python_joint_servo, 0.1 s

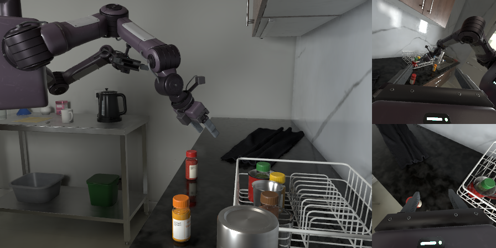R joints 112 -18 120 112 62 -31 0, 546 -403 197, 68 -1 -74, -2 -100 0, 74. L joints 52 41 -30 96 -65 41 -114, 498 35 408, -12 -99 -7, -97 10 24, 110. Torso joints 812. Camera -61 -1167 404, 56 81 -19, 82 -57 0
right.servo_j([1.959, -0.319, 2.086, 1.952, 1.077, -0.542, 0.002])
right.gripper.move(0.074)
left.servo_j([0.902, 0.717, -0.532, 1.675, -1.128, 0.717, -1.997])
left.gripper.move(0.110)
torso.move(0.812)

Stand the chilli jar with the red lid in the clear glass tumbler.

right.servo_j([2.018, -0.324, 2.197, 2.009, 1.112, -0.543, -0.191])
